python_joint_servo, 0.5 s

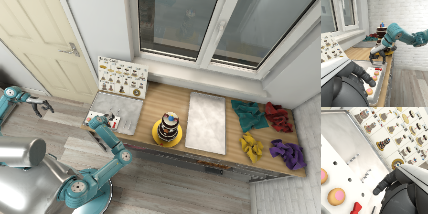R joints 65 19 -62 104 23 -97 46, 543 -73 92, 4 -20 -98, 98 21 0, 38, tips 15 10 124, 15 83 125, 6 43 74. L joints 14 62 15 112 121 -87 -6, 364 293 220, -37 -55 -75, -72 68 -14, 44, tips 15 -6 124, 15 -87 126, 6 -44 75. Torso joints 258. Base. Camera 195 -552 1263, 47 15 -87, 42 -91 7
right.servo_j([1.138, 0.328, -1.078, 1.822, 0.403, -1.702, 0.805])
right.gripper.move(0.038)
right.move_thumb(0.015, 0.010, 0.124)
right.move_index(0.015, 0.083, 0.125)
right.move_middle(0.006, 0.043, 0.074)
left.servo_j([0.249, 1.079, 0.270, 1.946, 2.112, -1.518, -0.111])
left.gripper.move(0.044)
left.move_thumb(0.015, -0.006, 0.124)
left.move_index(0.015, -0.087, 0.126)
left.move_middle(0.006, -0.044, 0.075)
torso.move(0.258)
base.move(0.000, 0.000, 0.000)

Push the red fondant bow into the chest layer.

right.servo_j([1.059, 0.363, -1.109, 1.787, 0.341, -1.592, 0.811])
left.move_thumb(0.015, -0.006, 0.125)
left.move_index(0.015, -0.087, 0.125)
